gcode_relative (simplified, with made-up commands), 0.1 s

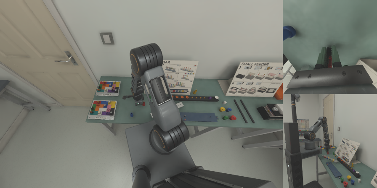R 392 55 33, 0 0 -100, 100 -10 0, 13. Base. Camera 7 145 785, 52 -16 -84, -30 -95 0

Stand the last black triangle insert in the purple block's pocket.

G91 G1 X-0.8 Y16.3 Z9.6 A0.0 B0.0 C-0.8 S0.0
